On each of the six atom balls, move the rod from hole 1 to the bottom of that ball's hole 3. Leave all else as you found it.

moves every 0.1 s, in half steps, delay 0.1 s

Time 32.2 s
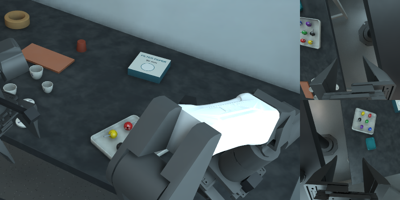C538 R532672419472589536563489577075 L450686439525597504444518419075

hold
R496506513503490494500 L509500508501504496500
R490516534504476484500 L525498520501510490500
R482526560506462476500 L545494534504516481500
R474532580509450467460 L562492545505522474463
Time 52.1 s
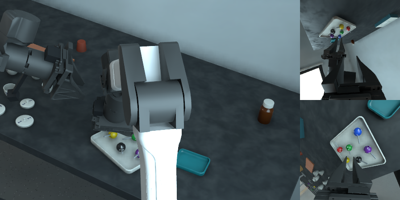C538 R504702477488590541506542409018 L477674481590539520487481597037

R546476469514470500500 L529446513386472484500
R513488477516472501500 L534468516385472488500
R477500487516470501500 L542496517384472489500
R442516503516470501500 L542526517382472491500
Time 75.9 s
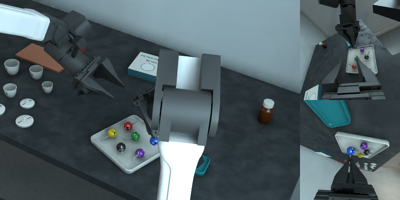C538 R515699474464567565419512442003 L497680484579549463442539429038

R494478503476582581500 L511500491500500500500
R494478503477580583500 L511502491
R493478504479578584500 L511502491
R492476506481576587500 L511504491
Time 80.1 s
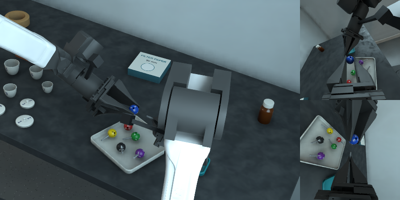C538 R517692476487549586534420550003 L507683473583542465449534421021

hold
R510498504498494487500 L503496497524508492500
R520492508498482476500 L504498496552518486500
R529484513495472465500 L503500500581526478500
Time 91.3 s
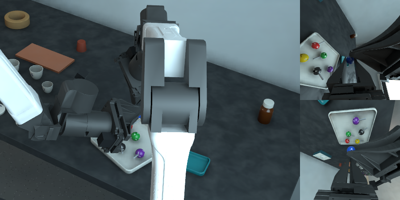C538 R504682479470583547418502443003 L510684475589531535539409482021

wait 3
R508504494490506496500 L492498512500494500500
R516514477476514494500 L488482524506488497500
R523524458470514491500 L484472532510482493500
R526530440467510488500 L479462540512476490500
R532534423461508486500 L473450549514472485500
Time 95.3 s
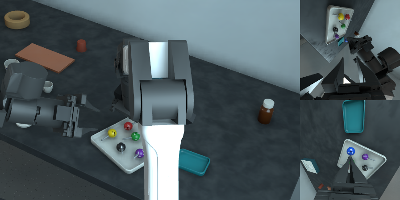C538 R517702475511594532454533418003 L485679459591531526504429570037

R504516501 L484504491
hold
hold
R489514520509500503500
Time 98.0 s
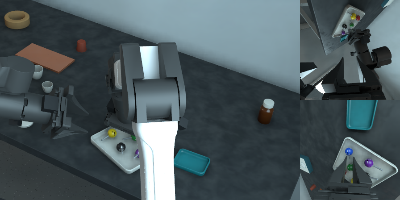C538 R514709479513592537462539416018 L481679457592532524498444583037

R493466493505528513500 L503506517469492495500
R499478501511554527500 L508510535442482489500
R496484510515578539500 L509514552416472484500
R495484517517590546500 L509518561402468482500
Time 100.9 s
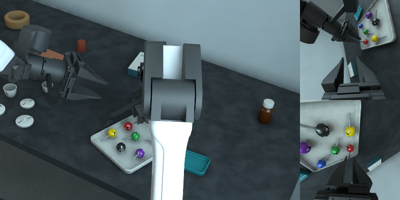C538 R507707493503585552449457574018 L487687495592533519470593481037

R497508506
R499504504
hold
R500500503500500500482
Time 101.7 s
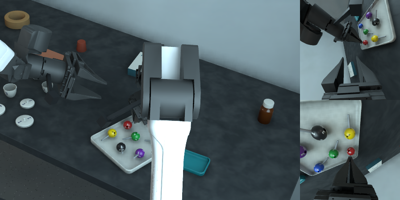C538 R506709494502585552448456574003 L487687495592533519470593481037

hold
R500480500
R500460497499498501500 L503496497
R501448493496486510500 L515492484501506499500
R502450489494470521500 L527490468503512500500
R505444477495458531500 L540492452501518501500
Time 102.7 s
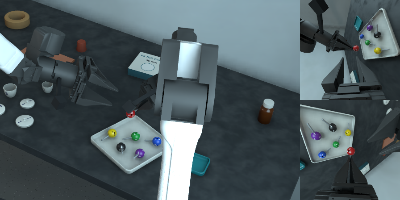C538 R507694488466583545440444558003 L495685485594533508468594485037

R499462472511474529500 L526500461499514501500
R498476484508486518500 L515502475
R498486493
R498494496501498501500
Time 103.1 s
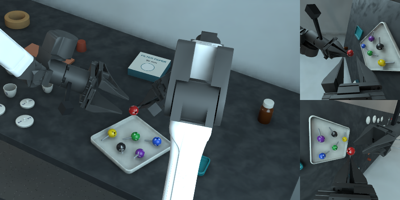C538 R507687482443571541444430544003 L501684478594533500467594488037

hold
hold
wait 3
L513508495500500503500
L528512493503500506500
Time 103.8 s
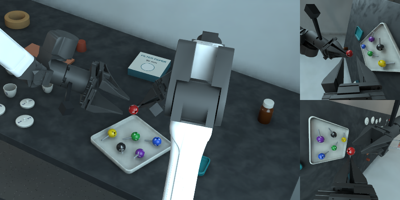C538 R507686482442571541444429543003 L501684478594533500467594488037

L532512492503498506500
L529510492503500506500
hold
L507506498
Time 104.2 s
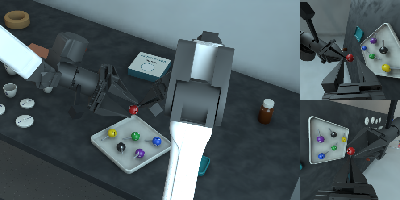C538 R507686482442571541444429543003 L507686477593536501464593490037

hold
L501504501500498503462
hold
hold
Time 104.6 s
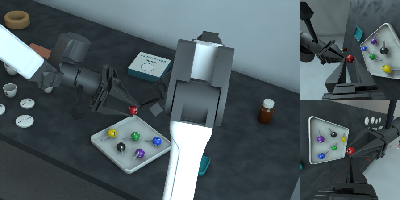C538 R507686482442571541444429543003 L507686476593537501464593490022

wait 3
R506498511504502496500 L498506490496504502500
R513500524511504491500 L495508479493510502500
R522502532514504488500 L492510473490514505500
R527502542518504487500 L490510466487516505500
R531502546519506485500 L487512461487518505500
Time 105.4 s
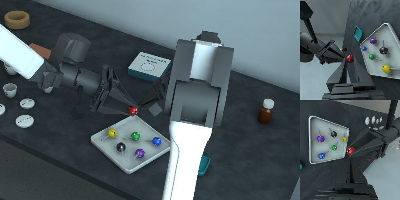C538 R508687482444571542443430543003 L507686476593537500463592489021

R533502547521506484500 L487514458486520503500
R536500550 L487514455485520505500
R536496553524508484500 L487512452485522505500
hold
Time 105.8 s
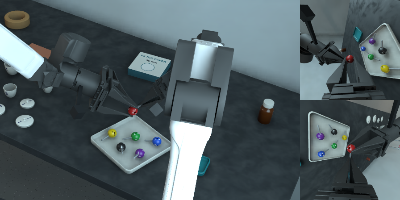C538 R510687485446572544442430541003 L506687475593538497462592488021

R509498520
hold
R504498507
R504500504499504501500 L498504496500502500500
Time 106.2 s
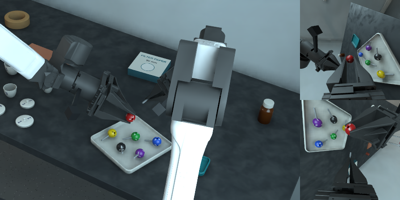C538 R513687490450571550439430538003 L506688471592539490460591487021

R508512500485514510500 L500500500511496502500
R514526491465526522500 L502496504526490502500
R518538478444540533500 L503492511540484504500
R517542470430552539500 L506492514548482504500
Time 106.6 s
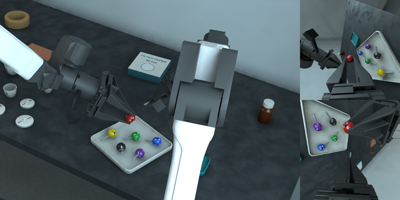C538 R515690489449573546450432553003 L506688472591541497459591494021

R511540459423558541500 L508492515551480507500
R504534449421560541500 L506492517553478508500
R493518444421562538500 L505492515553478508500
R483500445420562532500 L505492515551478507500
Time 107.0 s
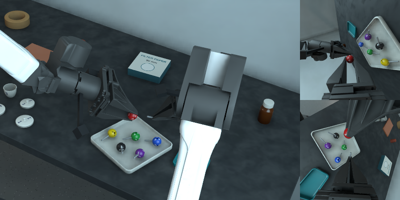C538 R517697481444578529492461592003 L507687474588543523453587517021

R473482453422560528500 L505494515548476510500
R468470461422558525500 L505494515546476510500
R471468475433550519500 L502496513538480509500
R478470488448538514500 L502498507529484508500
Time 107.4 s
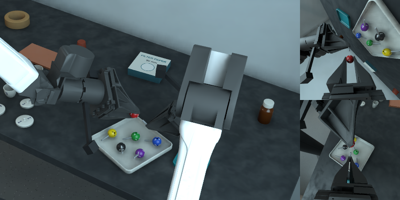C538 R512694472438578511532512594003 L507687477579538547444576534021

R489478495471522508500 L502498504
R494486500487510505500 L502496504508496500500
hold
hold
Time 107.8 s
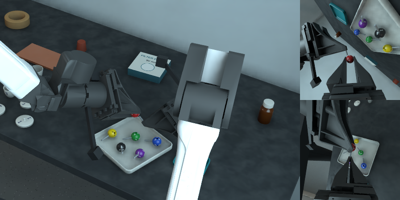C538 R510691471436576505543530585003 L507687477576535555440571538021

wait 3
R496502502
R493508504
R490504505
R490498505
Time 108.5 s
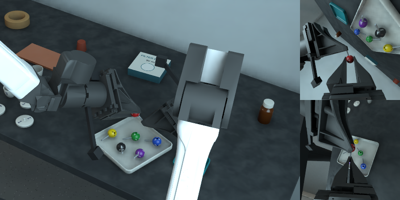C538 R509692472436577506543530585003 L507687477576535555440571538021

R490494507
R490492507499500501500
R492492506
hold
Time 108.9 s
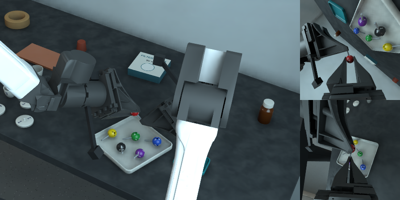C538 R509691473437577505543530585003 L507687478576535556440571538021

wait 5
R495494506503502506500 L500504500
R493494510504502507500 L500506500499504501500
R489484514507502510500 L504514487494508503500
R484474517512502514500 L505522472490512505500
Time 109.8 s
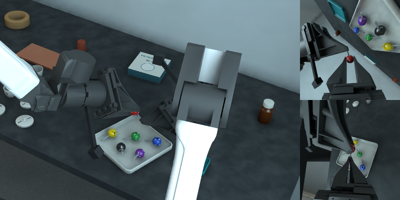C538 R508691473437577506544530585003 L507687479575534556440571538021

R477464522513500518500 L503528462487516507500
R473456526518500522500 L503534453485520508500
R468450531519500526500 L503540445482524510500
R467444532522502529500 L502544436481526512500
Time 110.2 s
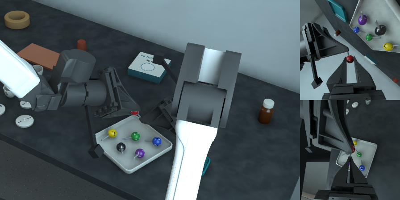C538 R508691474436577507543529585003 L508687478576535555441571538021

R466440534524502530500 L502546431479528513500
R464438535525502532500 L502548428478530512500
R466438536525500532500
hold
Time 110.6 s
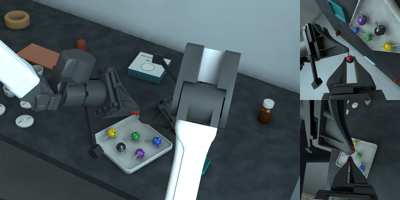C538 R507690474436576507544529585003 L508687477577535554441571538021

L502548431
R468442534
R471446531522502529500 L499546436481526515500
R482466519513502521500 L497528462488516510500
R493490504503502508500 L495506490497506506500
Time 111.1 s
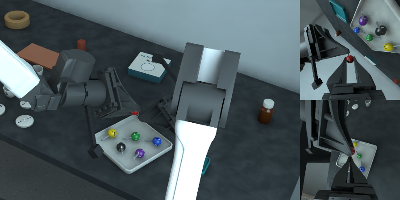C538 R507690475435576507543529585003 L508687477577535553441572538021

R501504496497500500500 L493494510503496503500
R508514488493500493500 L494484521507490498500
R508516488493498493500 L495484523506490497500
R507516490494498492500
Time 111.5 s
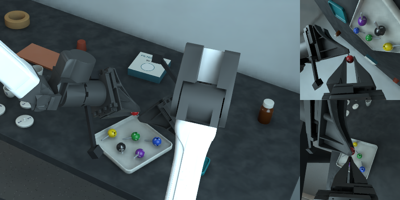C538 R508691474436576506544530585003 L507686479575534556440570538021

hold
hold
R500502500497500497500 L501492501501498499516
R495494506501500501500 L498500490499502499500
R496492507 L481490488500502500500
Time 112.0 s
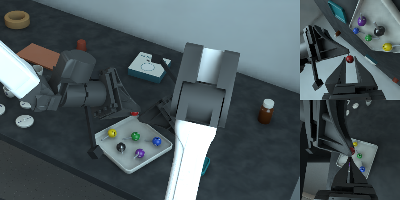C538 R507690474436576506543530585003 L507687479575535556440570538036

R497498506504498498500 L456476489506504505500
R499512516519484482500 L433462489523518522500
R501528528534466466500 L413460490540534543500
R500532538547456456500 L401464489550546552500
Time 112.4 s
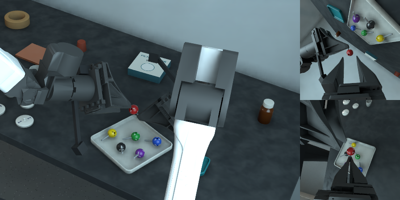C538 R507691476440580508540521589003 L498682477576536554437561548037

R500530544549452453500 L399470488553552555500
R497526547549454450500 L409478489554554551500
R499524548549454450500 L428482492554556548500
R500528547548456449500 L457490493554558545500
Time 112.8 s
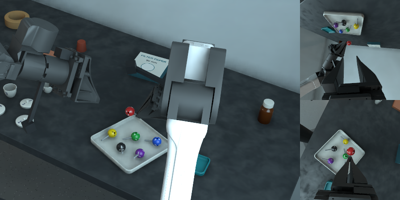C538 R507697484462590521512483598003 L481676475578546542445518582037

R501530545548458449500 L481498494554560545500
R502532532540466458500 L497500497549558538500
R499532518529476467500 L501500499542550528500
R499538507515486481500 L501502499526532516500
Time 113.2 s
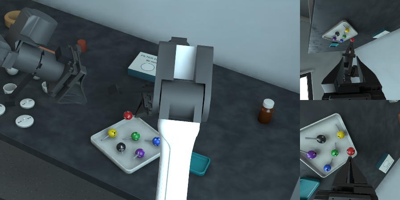C538 R507703491482590539479458588003 L477675475578555530480476595037

R501542501
R497536500
R500530500
R501520501 L501502499499502501500
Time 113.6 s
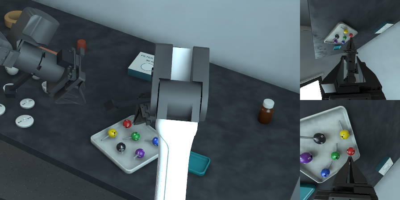C538 R506709492485589542474455585003 L477675475578556527490468594037

R500514500
hold
hold
hold
R500504500500498497515
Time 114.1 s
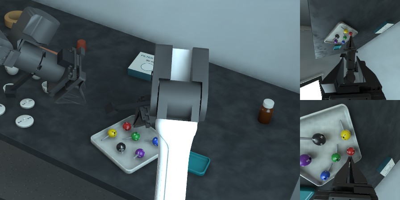C538 R506711492485589542474455585003 L478675475578556527490468594037

hold
hold
R501504501500500500500
hold
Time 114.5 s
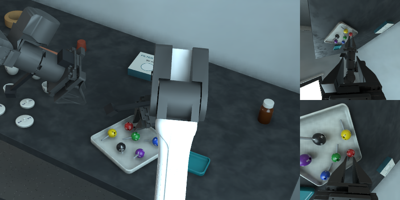C538 R506711492485590542473456585018 L478675475578556527490468594037

R500502500
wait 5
R507484496
R515468490501500501500
R518456487
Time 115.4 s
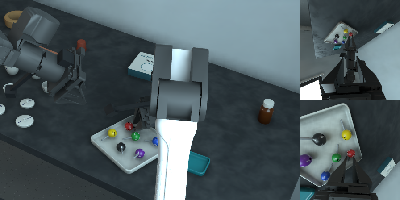C538 R507711491485590542473456586018 L478675475578556527490468594037

R519452485503500503500 L504506496503506503500
R516440480513502515500 L522518485517524511500
R513424471526504527520 L543534475537546519480
R517412458537502537500 L561548464553568525500
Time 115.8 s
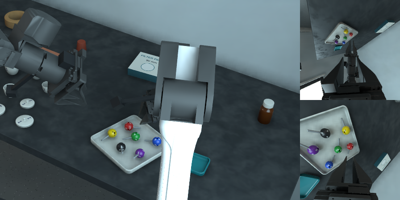C538 R511702489483588545476452584018 L479676474578557525496464593037

R518408448544500541500 L572556458562580528500
R518412440547496541500 L576560457566586523500
R515422443548494540500 L575564458566588521500
R509450459545490537500 L574572460564592516500
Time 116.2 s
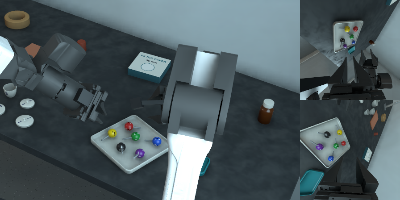C538 R514686480463566565491428568038 L491686467576564510544437564017

R504478479543486533500 L568574463561592514500
R501494490538484524500 L550568473550578508500
R500500494526488516500 L532554486537558505500
R498500496514492508500 L515534492521534501500
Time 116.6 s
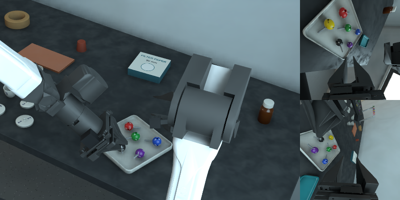C538 R515680475447536576503411545038 L503700460571570494571429503017

hold
hold
R499500499500500503500 L503502500
hold
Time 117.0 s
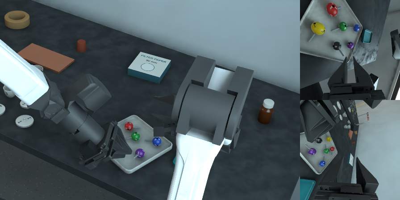C538 R515680474443530577504408539038 L505704460569572491570430486017

hold
R500500500
hold
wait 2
L510504501
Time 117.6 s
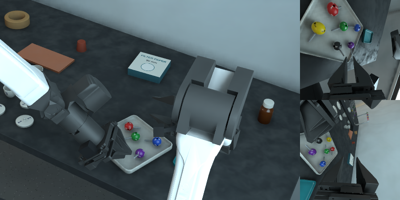C538 R515680474443530577505408539038 L505704460569572491570430486017

L518510501501500499500
L523514505
L523516508
L520512508
